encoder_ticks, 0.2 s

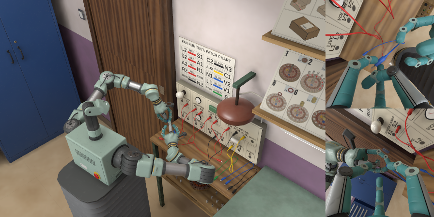R joints 69 55 -107 128 -50 -52 -41, 499 -91 214, 72 68 14, 10 10 -99, 40, tips 0 -28 146, 24 14 147, -25 14 147. L joints 109 15 -110 91 -90 63 -79, 546 -38 193, 15 -34 -93, -68 -72 15, 19, tips 0 -28 101, 12 -6 146, -10 -4 144. Torso joints 349. Base. Camera -632 -1048 1551, 58 52 -63, 62 -78 -7
2837,2677,832,3508,1476,1455,1587,40,0,-28,146,24,14,147,-25,14,147,3283,2223,791,3079,1020,2762,1152,19,0,-28,101,12,-6,146,-10,-4,144,349,0,0,2048

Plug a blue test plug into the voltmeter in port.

2830,2602,834,3446,1501,1435,1586,41,0,-29,147,24,14,147,-25,14,147,3294,2240,801,3083,1026,2765,1035,4,0,-28,101,5,-5,143,-3,-3,140,349,0,0,2048
